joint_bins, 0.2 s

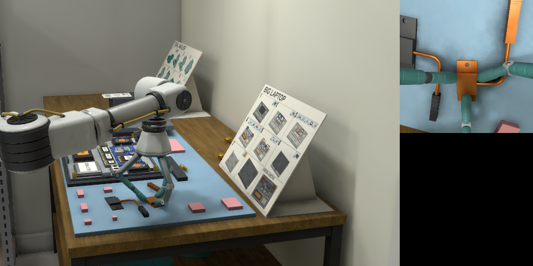R joints 103 68 -81 95 -91 100 -140, 561 -372 -7, -4 -3 -100, 97 -24 -3, 30, tips 0 -20 166, 20 12 167, -18 10 167. Torso joints 162. Base. Camera 255 -1649 553, 31 91 -27, 95 -32 1

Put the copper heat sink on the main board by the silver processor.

128 128 128 128 128 128 128 22 128 128 128 128 128 128 127 129 128 128 128 128 128
